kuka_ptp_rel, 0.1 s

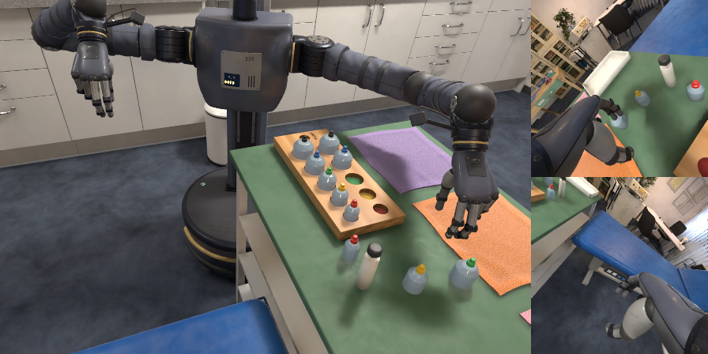R joints 109 74 -74 125 92 -86 37, 436 -274 173, 0 0 -100, 97 26 0, 57, tips 15 11 124, 24 83 125, 6 83 125, -10 40 66, -21 39 60. L joints 88 60 -65 69 73 -75 11, 648 477 105, 0 -1 -100, -100 -7 0, 60, tips 15 -10 125, 23 -84 125, 7 -84 125, -10 -40 66, -21 -39 60. Torso joints 452. Base. Camera 1184 134 600, -78 -3 -63, -8 100 5

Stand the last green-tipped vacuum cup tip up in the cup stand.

R: GRIP(57.2)
L: PTP_REL {A1 0.68, A2 -2.66, A3 0.08, A4 -5.88, A5 -0.49, A6 0.79, A7 -2.39}
L: GRIP(59.7)
